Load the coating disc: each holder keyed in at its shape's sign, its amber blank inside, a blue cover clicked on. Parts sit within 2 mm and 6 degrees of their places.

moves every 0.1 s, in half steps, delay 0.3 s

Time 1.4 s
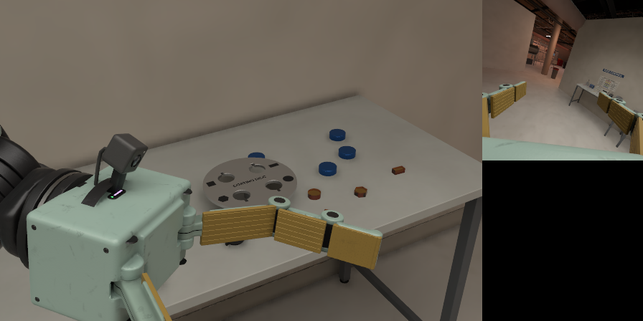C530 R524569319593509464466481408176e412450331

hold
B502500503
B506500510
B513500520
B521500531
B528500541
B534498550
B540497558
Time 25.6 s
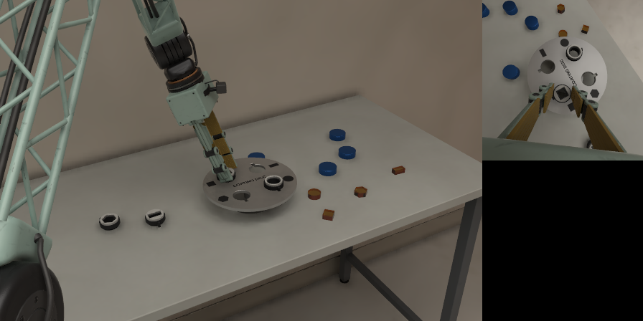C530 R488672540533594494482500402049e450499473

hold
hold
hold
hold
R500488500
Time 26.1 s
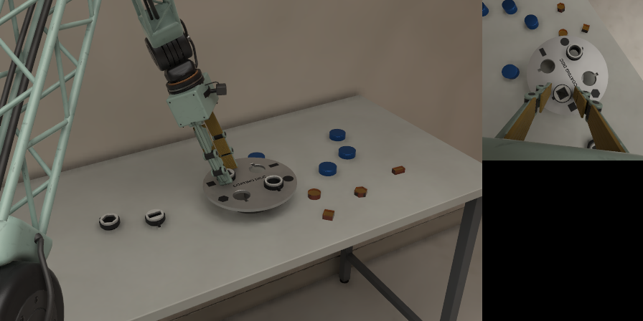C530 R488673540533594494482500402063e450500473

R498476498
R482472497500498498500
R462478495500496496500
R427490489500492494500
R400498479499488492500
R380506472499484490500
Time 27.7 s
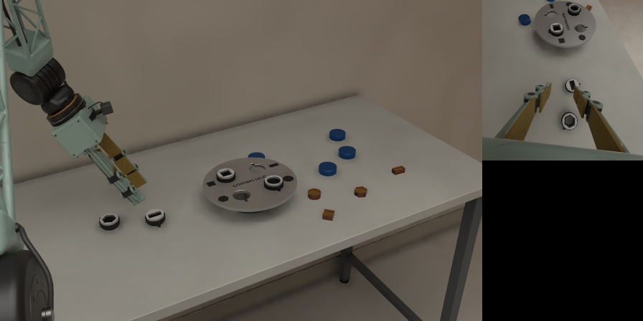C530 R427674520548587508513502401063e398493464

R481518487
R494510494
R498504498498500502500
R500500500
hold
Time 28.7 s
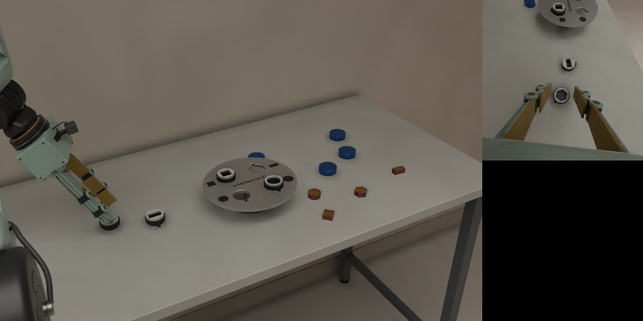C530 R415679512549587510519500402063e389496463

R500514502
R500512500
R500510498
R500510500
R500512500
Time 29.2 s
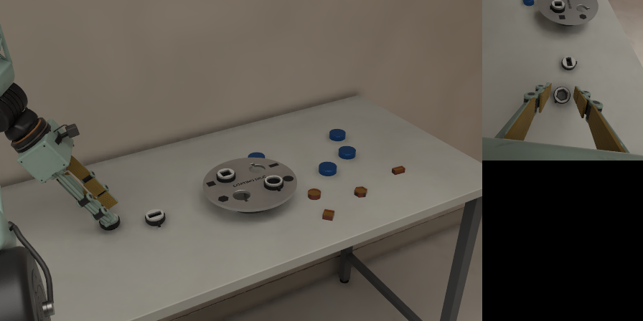C530 R415682513549587509518500402063e389498465

R500512500
R500512500
R500508500
hold
hold
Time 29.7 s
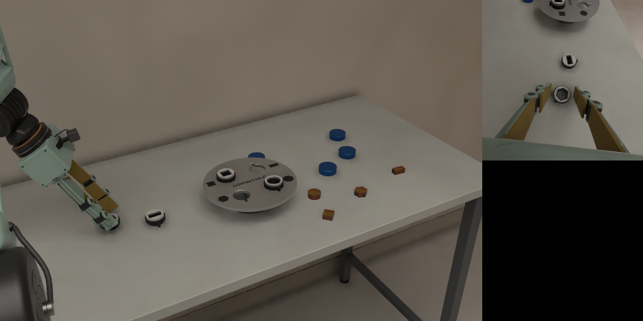C530 R415684513549587509518500402063e388500467

R500500500500500500482
hold
hold
hold
hold
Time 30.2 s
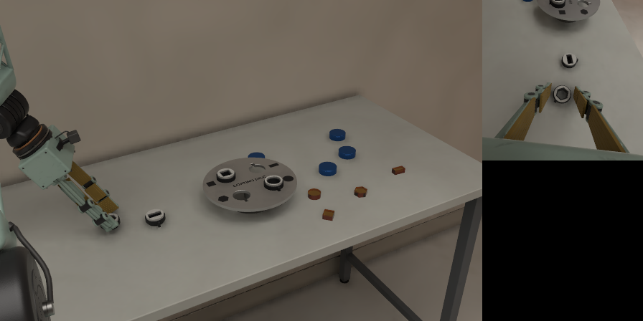C530 R415685512549587509518500402053e388501467

hold
R502490502502502502495
R506478502504508502500
R520466505508526505500
R535462512515548511500
R555464516519574517500
R569468517521592519500
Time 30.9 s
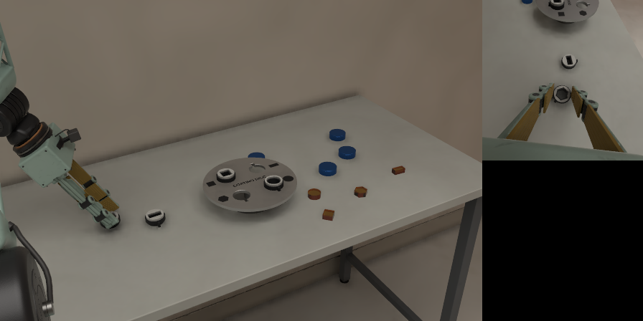C530 R416682513549587509514502401049e390497465

R578476521523604520500
R581480518522608521500
R583482516522610521500
R583484514518610521500
R585484512516610521500
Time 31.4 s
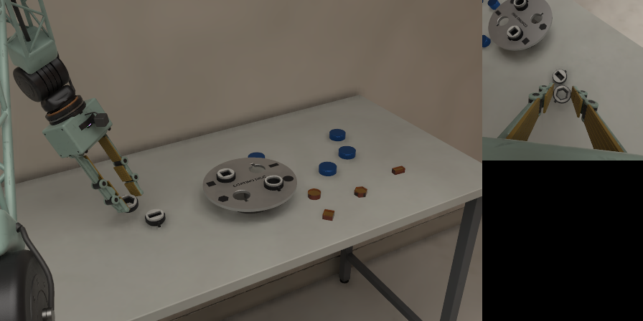C530 R432674517536593493441517421049e415492467

R585484510514610521500
R585482508510612521500
R585482506508610522500
R587486506504610522500
R588484502502610524500
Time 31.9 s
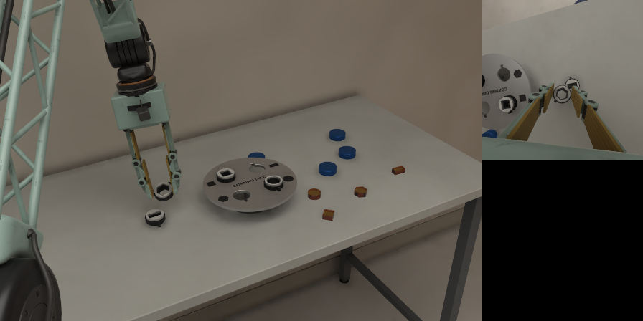C530 R454670520505599485401507510049e447489465

R588484500500610526500
R586484496500606528500
R584488494496604528500
R582492494494598528500
R572498493494588528500
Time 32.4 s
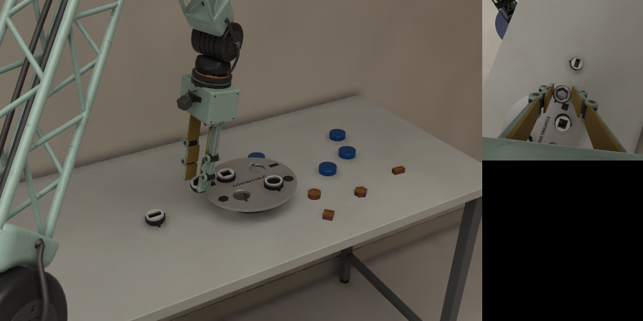C530 R476665521474596497455491589049e477488457

R562504492494574525500
R548514493493556519500
R534520496493540515500
R518524499495522508500
R506520500498508502500
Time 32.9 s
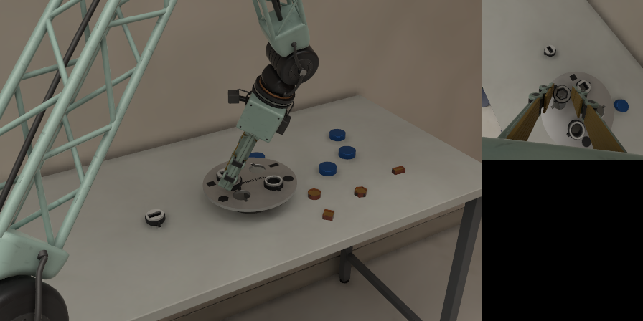C530 R495664520458588520534495594049e499491448

R500512500
hold
hold
hold
hold
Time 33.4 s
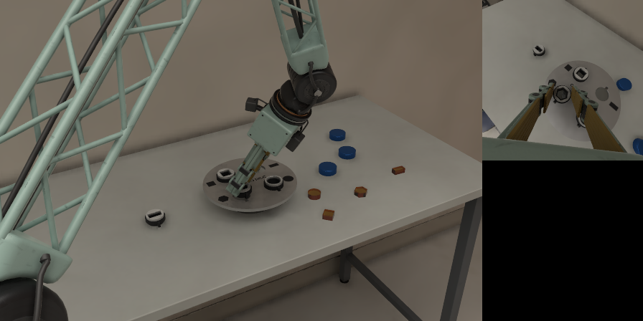C530 R498669519456587524547500588049e503494449

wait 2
R500502500
R498506500
R498510500
R498510500
R500510500
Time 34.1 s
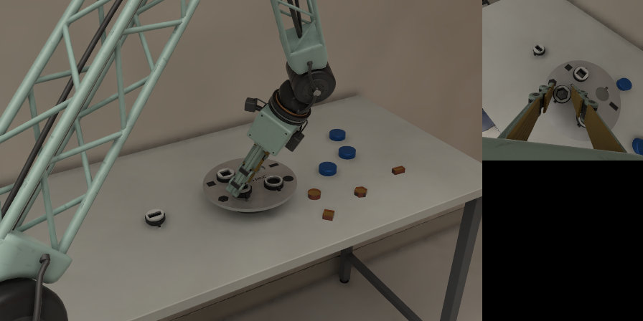C530 R498669519456587523547500588049e503494450

R500508498
R500508498
hold
R500502500500500500514
hold
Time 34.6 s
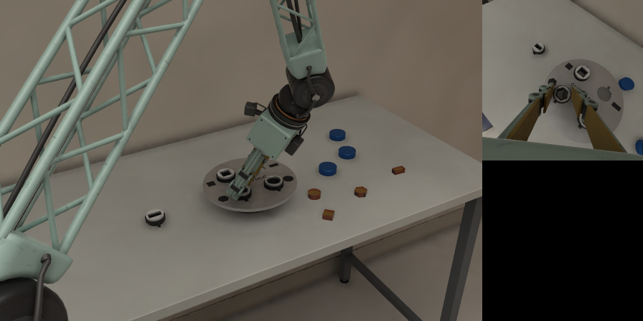C530 R498672519456587524547500588049e503496451

hold
hold
hold
hold
R500488500
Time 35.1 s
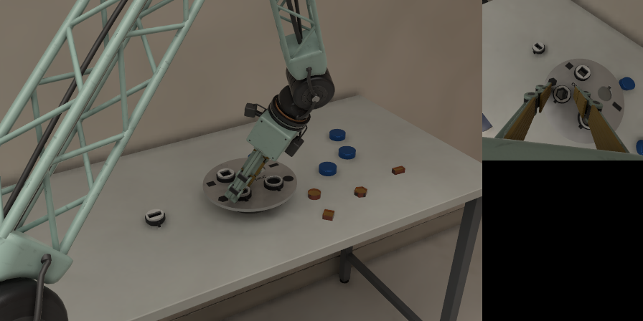C530 R498672519456587524547500588063e503496451

R496478500
R478474502502496500500
R452480503502492500500
R414492504502486500500
R384502502502480498500
R365512497500478500500
R363516494500476500500
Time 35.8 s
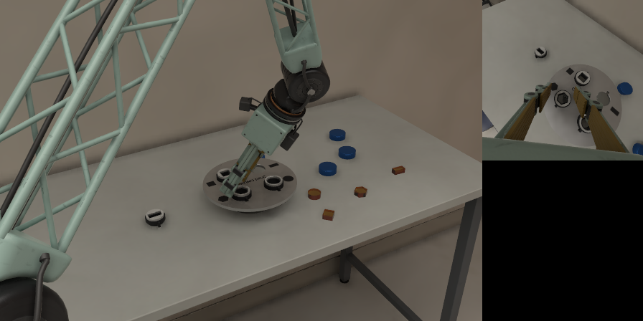C530 R491667520455586523543498590063e497491451

R369520487500476502500
R379526485500478502500
R403530483498482502500
R427534485496486504500
R457532491496492504500
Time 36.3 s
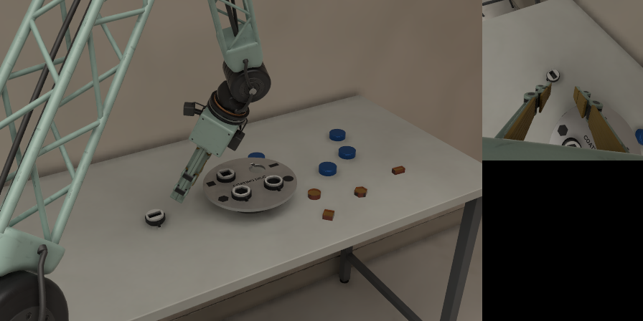C530 R457671518453587514525498597063e477491460

R482526495
R496512498
hold
R500500500
hold
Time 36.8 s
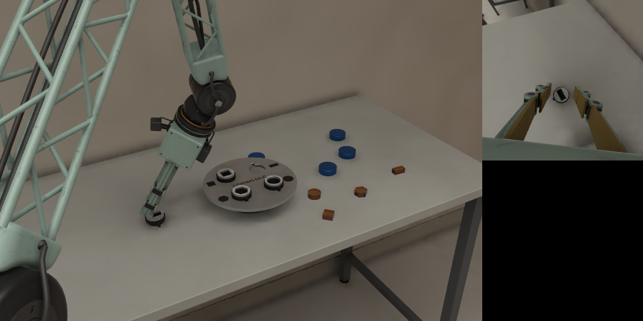C530 R444679515451587509517500599063e472496466

R500502500
hold
hold
hold
hold
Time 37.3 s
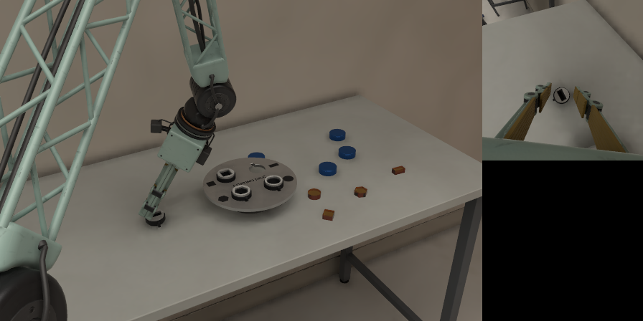C530 R444679515451587509517500599063e472496466

R500504500500502500500
R500508500500504500500
R500512500500504500500
R500512500
R502512502500502500500
R502512502
R500512500
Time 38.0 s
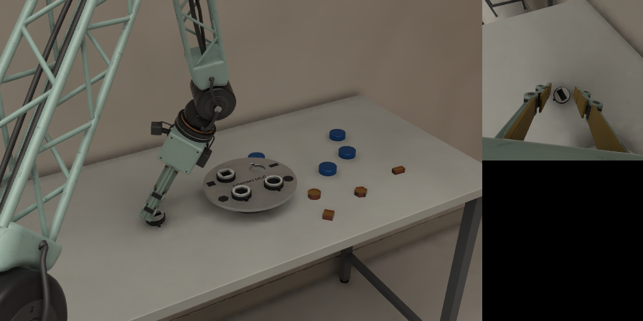C530 R444681515451586510519500598063e473498467

R500512500
R500512500
R500510500
hold
hold
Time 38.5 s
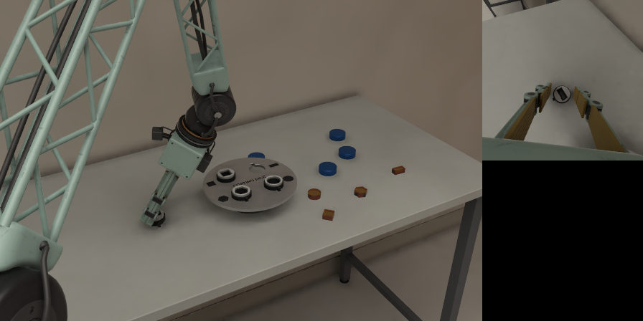C530 R444684515451586510520500598063e473500468

R500500500
R500500500500500500482
hold
hold
hold
hold
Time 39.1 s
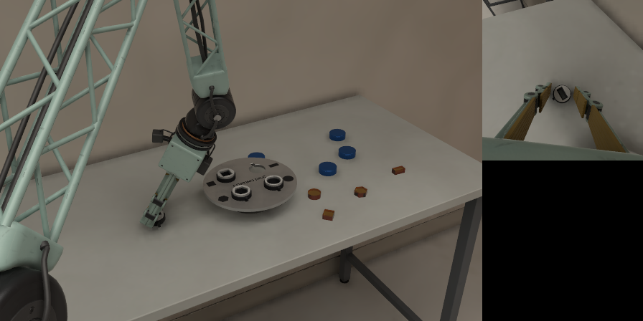C530 R444685515451586510520500598062e474501469

hold
R500500500500500500495
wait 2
R500486500
R502466502504498498500
R508438505512486495500
R517418515517472491500
R530418524523450484500
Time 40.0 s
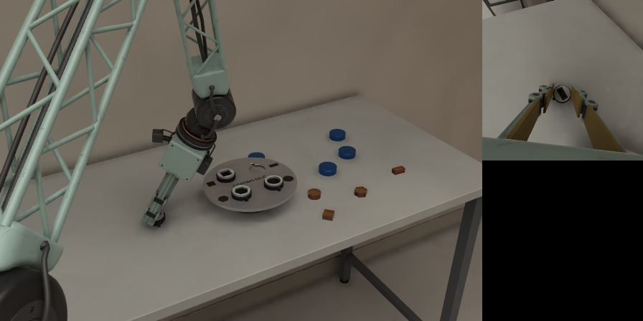C530 R444683515451586510520500598048e473498467

R543432535529428480500
R551454542528414476500
R557472542526410474500
R559486542524410472500
R561494540522408470500
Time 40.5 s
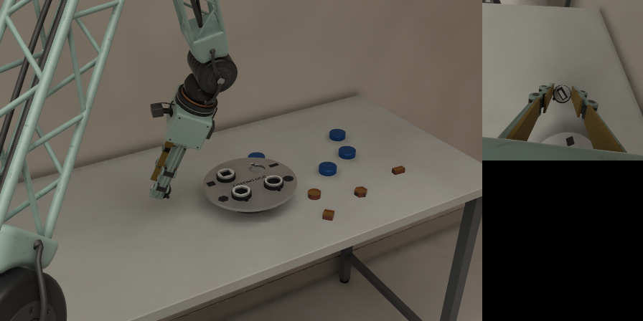C530 R451665521457590509477479595048e469486457

R561496540518408469500
R563494540514408469500
R565494540508408467500
R567496537504408466500
R565496536502408466500
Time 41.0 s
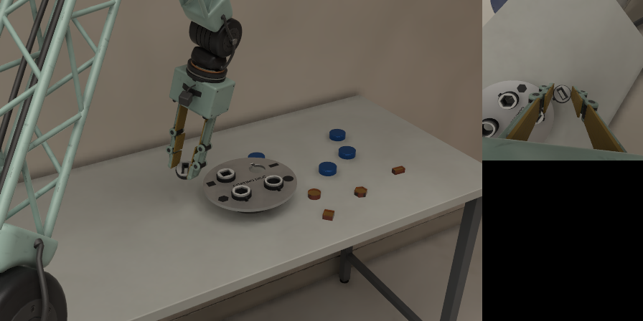C530 R466661531476597499412479542048e466488460

R567494533498408466500
R569494533491410465500
R571496533487412465500
R571498533483414463500
R572502529479414463500
